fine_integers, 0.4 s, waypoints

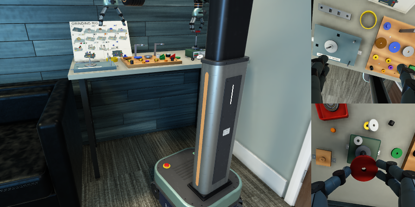R 486 -384 1047, 0 0 -100, 0 100 0, 46, tips 0 -31 145, 12 32 146, -12 32 146. L 564 239 1105, 0 0 -100, 0 -100 0, 126, tips 0 75 145, 12 -74 147, -12 -74 147. Base. Camera -677 709 1124, 78 -49 -39, -53 -85 -1
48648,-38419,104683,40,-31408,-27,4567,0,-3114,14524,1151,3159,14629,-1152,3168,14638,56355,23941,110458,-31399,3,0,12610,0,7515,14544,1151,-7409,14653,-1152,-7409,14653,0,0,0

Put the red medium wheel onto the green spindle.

48483,-38462,103785,43,-31420,-27,3083,0,-1764,14182,1152,2214,14436,-1151,2003,14430,56278,23922,110502,-31403,3,-27,12610,0,7516,14543,1152,-7410,14652,-1151,-7410,14652,4,2,2
